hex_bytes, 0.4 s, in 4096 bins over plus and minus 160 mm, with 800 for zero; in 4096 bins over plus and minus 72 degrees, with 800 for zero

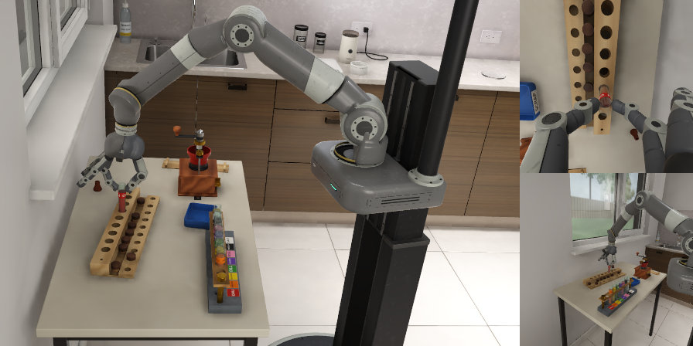R -329 930 1672, -7 100 0, -100 -7 3, 17, tips 0 -22 175, 30 113 167, 0 18 177, -30 117 164. Base. Camera 1059, 4 45 89, 100 -9 0

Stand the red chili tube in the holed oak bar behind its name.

81581F5C7800800800FBF8008157FA8007D581D8007EE7FF8007C5822800800800
